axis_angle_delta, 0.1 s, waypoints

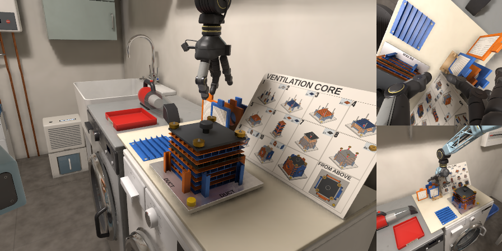R 763 -40 216, 6 2 -100, 98 20 7, 34, tips 0 -30 175, 30 124 157, 0 27 178, -30 118 163. Base. Camera 92 -519 402, 71 60 -36, 65 -76 3

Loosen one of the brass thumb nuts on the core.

position: -5.4 -3.5 0.4; rotation: 0.01 0.03 -1.00 44.9; thumb: 0.0 0.0 0.0; index: 0.0 0.0 0.0; middle: 0.0 0.1 0.0; ring: 0.0 0.6 -0.5
base: 0.0 0.0 0.0
